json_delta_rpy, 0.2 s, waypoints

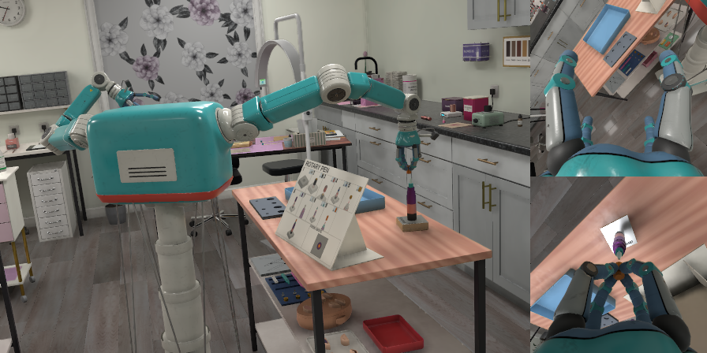R 202 -793 213, 2 0 -100, -56 83 -1, 8, tips 0 -10 122, 11 0 121, 0 11 121, -11 0 122. L 389 222 434, 9 -76 -64, -96 -23 14, 126, tips 0 73 123, 73 0 123, 0 -73 123, -73 0 123. Base. Camera -1762 -783 658, 95 24 -22, 22 -97 -9

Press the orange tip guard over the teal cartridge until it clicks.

{"right": {"position": {"x": -1.9, "y": -2.7, "z": -0.5}, "rotation": {"roll": -0.1, "pitch": 0.1, "yaw": 0.0}, "grip": 0.00, "thumb": {"thumb_x": 0.0, "thumb_y": 27.2, "thumb_z": -22.4}, "index": {"index_x": -35.4, "index_y": 0.0, "index_z": -33.6}, "middle": {"middle_x": 0.0, "middle_y": -36.9, "middle_z": -35.9}, "ring": {"ring_x": 36.4, "ring_y": 0.0, "ring_z": -34.5}}, "left": {"position": {"x": 0.1, "y": 0.3, "z": -0.1}}, "base": {"forward": -0.1, "left": 0.0, "turn_left": 0.0}}
